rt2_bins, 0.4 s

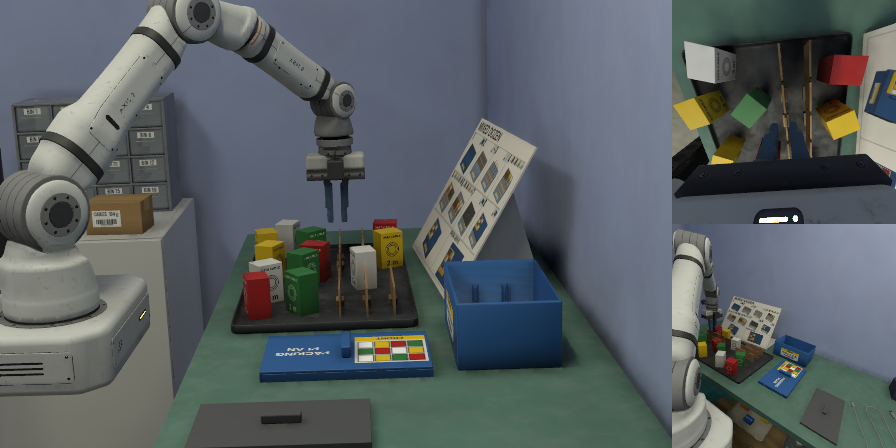R 487 441 104, 0 -1 -100, 100 3 -1, 15. Base. Camera 572 -1500 520, -4 98 -22, 100 4 -4

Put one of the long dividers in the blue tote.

0 130 132 89 128 128 128 220 128 128 128
